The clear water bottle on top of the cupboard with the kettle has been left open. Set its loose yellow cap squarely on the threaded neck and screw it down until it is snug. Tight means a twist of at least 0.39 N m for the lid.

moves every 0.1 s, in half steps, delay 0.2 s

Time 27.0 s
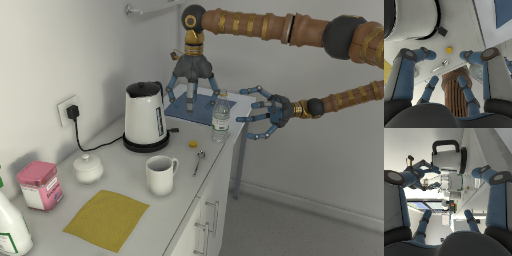C531 R553629491402500481513571431152t500415679i586500679m500586679r414500679e708578470 L500613476500600500511500599085t500552679i552500679m500448679r448500679e595543431

hold
L502498496
R502496496 L504496495
hold
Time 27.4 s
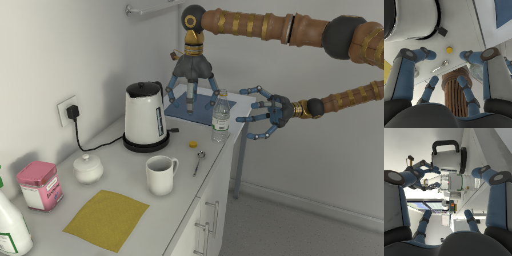C531 R553629491402500481513571431152t500415679i586500679m500586679r414500679e708578470 L500613476500600500511500599085t500552679i552500679m500448679r448500679e595543431

R503496498
hold
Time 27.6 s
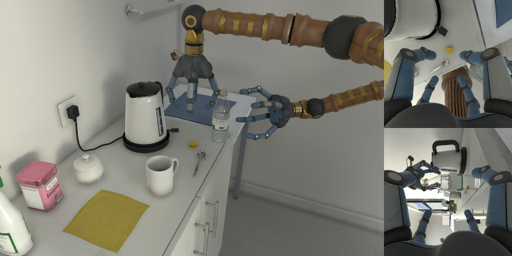C531 R553629491402500481513571430152t500415679i586500679m500586679r414500679e708578470 L501613476500600500511500599085t500552679i552500679m500448679r448500679e596543431

hold
R481502493t500506500i498500500m500498500r502500500 L503518498t500497500i497500500m500503500r503500500
